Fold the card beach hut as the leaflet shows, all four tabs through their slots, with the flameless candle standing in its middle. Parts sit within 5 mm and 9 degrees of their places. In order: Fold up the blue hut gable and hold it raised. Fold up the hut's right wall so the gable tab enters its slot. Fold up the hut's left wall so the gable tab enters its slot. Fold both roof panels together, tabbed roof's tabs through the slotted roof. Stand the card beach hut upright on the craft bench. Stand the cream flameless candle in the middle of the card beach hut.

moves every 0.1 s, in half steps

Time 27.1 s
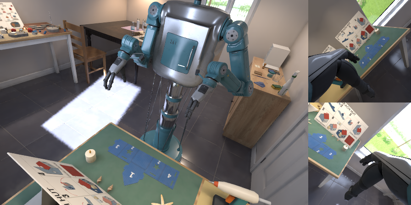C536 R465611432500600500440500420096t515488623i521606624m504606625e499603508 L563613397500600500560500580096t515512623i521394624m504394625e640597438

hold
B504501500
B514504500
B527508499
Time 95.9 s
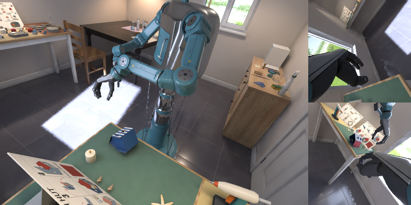C536 R459641488506599484495485401000t533578594i529610621m505540564e488592581 L452622416493596472597500475034t515477624i524429625m506428625e540570384

hold
hold
hold
L505502499495506497500t500499500m500501500
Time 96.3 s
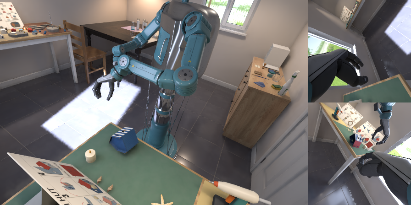C536 R459641488506599484495485401000t533578594i529610621m505540564e488592582 L452622416493596472597499475034t515477624i524429625m506428625e540570384

L512504496489512491500i500501500
L517506494483518485500
L522508495480520483500
L524508496478522482500
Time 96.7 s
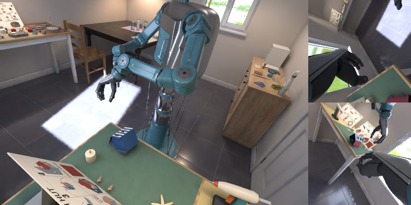C536 R459641488506599484495485401000t533578594i529610621m505540564e488592582 L456623414498592460592486463032t515476624i524430625m506429625e539568384

L525508494478524482500
L525508494478524482500
L526510492479524480500
L525510494479524480500
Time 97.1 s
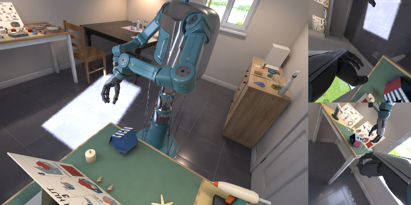C536 R459641488506599484495485401000t533578594i529610621m505540564e488592582 L462625412502584446581467451032t515476624i524430625m506429625e537566383

L525510494478524482500
L525510494478524482500
L524508491476522481500
L526510492476522481500
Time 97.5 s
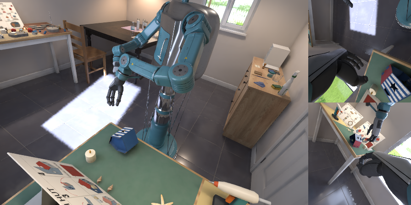C536 R459641488506599484495485401000t533578594i529610621m505540564e488592582 L467627410502573432566448446032t515476624i524430625m506429625e536566384

L526510492478524482500
L525510494478524482500
L525512494478522482500
L525514494479522480500
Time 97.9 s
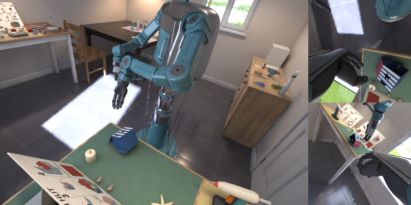C536 R459641488506599484495485401000t533578594i529610621m505540564e488592582 L473629408498561421548431446032t515476624i524430625m506429625e534567385

L525514494479524480500
L524514496478524482500
L524516496478524482500
L522516495476524481500
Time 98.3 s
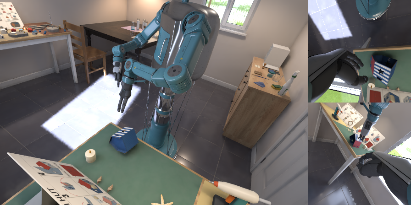C536 R459641488506599484495485401000t533578594i529610621m505540564e488592582 L477631406490548413528418451032t515476624i524430625m506429625e533568386

L522518495476522481500
L521518496478522482500
L521520496478524482500
L521520496478524482500
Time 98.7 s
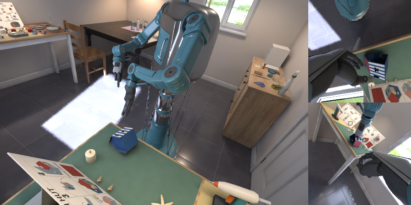C536 R459641488506599484495485401000t533578594i529610621m505540564e488592582 L481635405480535409509408463032t515476624i524430625m506429625e531571388

L521520496478524482500
L518520497478522482500
L518522497478522482500
L520524498479524480500
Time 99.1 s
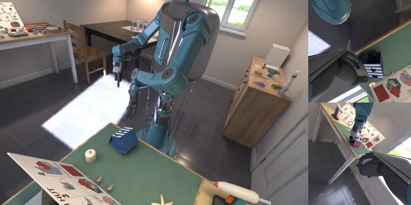C536 R459641488506599484495485401000t533578594i529610621m505540564e488592582 L485638405470525408493403476032t515476624i524430625m506429625e530573391

L520522498479524480500
L519522495478524482500
L519522495478524482500
L518522497478522482500e489510514
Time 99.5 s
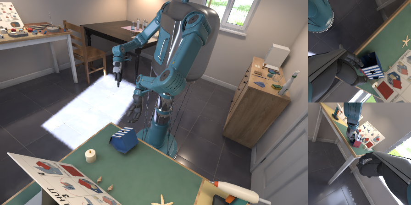C536 R459641488506599484495485401000t533578594i529610621m505540564e488592582 L489643404454514412475403497032t515476624i524430625m506429625e529576393

L518522497478522482500
L518522497478524482500
L520522493478524482500
L519520495478522482500
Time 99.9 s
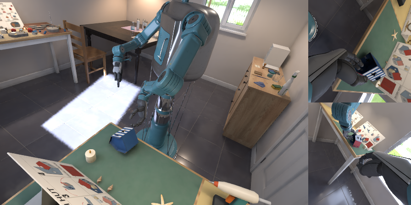C536 R459641488506599484495485401000t533578594i529610621m505540564e488591582 L492647403442507419465408516032t515476624i524430625m506429625e528579396

L516518496480522483500
L514516497483518485500
L511512497488514488500
L505506499494506494500
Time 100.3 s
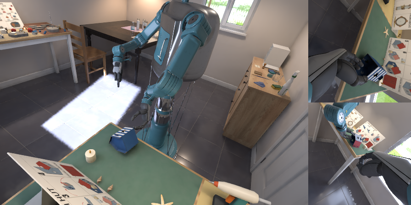C536 R459641488506599484495485401000t533578594i529610621m505540564e488591582 L494650403432504427459415533032t515476624i524430625m506429625e528581399

L503502499
L500500500500500500500
hold
L498500496t500498500i500502500m500502500
L487502483t500496499m500503499
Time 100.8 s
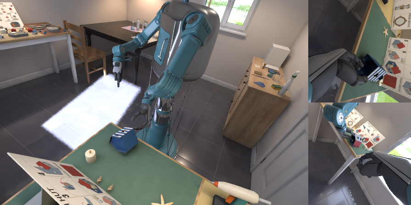C536 R459641488506599484495485401000t533578594i529610621m505540564e488591582 L494651403432504427459415534031t515476624i524430625m506430625e528581399

L473504467t500499500i500501500m500502500
L469504465
L472504469t500492499i499504500m500504499
L474502473t500499500i500501500m500502500
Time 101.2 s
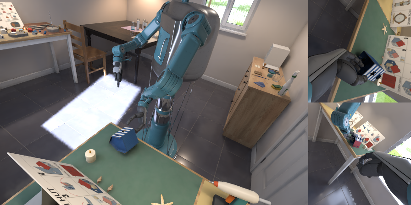C536 R459641488506599484495485401000t533578594i529610621m505540564e488591582 L489651396432504427459415534026t515473624i524432625m506432625e527579397

L478502475t500498500
L486500485t501492498i500505499m500505499
Lt500498500i500504500m500504500
L498500499t499498501m500504501
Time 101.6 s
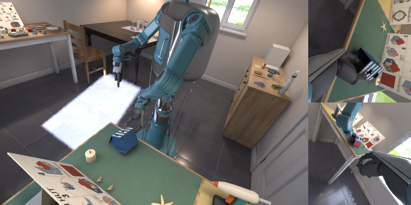C536 R459641488506599484495485401000t533578594i529610621m505540564e488591582 L485651392432504427459415534015t516467623i524436625m506437624e526578396

Li500503501m500503501
L500500500t499498501i500504500m500505500
Lt500496500i500505500m500506500
Lt500495500i500505500m500505500
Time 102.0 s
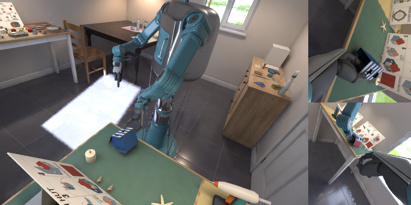C536 R459641488506599484495485401000t533578594i529610621m505540564e488591582 L485652392432504427459415534009t515466624i524441625m506443626e526578396

Lt500495500i500505500m500505500
Lt500495500i500505500m500506500
Lt500495500i500505500
Lt500498499i500504500m500501499
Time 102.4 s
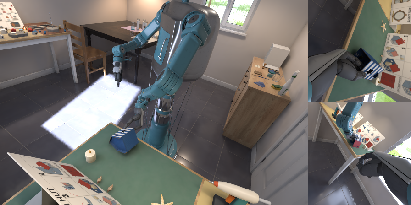C536 R459641488506599484495485401000t533578594i529610621m505540564e488591582 L485651392432504427459415534000t515462625i524447626m506448626e526578396

Lt501488496i499504498m499505497
Lt502478490i498508495m499510494
Lt503472487i497511494m499513493
Li497510495m499512493
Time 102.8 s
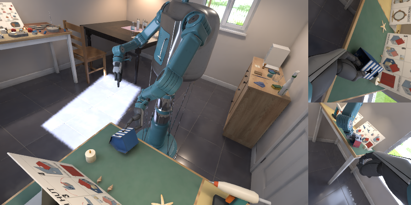C536 R459641488506599484495485401000t533578594i529610621m505540564e488591582 L485651392432504427459415534000t515460624i524448624m506449625e526578396

hold
hold
L504482498501500503500
L508462495504498509500
